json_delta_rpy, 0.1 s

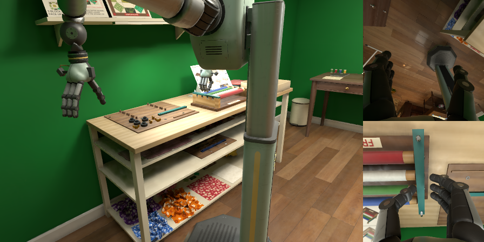R 321 -622 145, 2 2 -100, 34 94 3, 28, tips 0 -24 145, 23 22 147, 0 22 147, -23 22 147. L 426 367 294, 0 0 -100, 0 -100 0, 126, tips 0 76 145, 23 -74 147, 0 -74 147, -23 -74 147. Base. Camera -190 939 503, 39 -85 -34, -91 -40 -5

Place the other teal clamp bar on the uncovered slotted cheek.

{"right": {"position": {"x": 13.1, "y": 8.1, "z": 3.4}, "rotation": {"roll": -0.1, "pitch": 0.2, "yaw": 6.1}}}
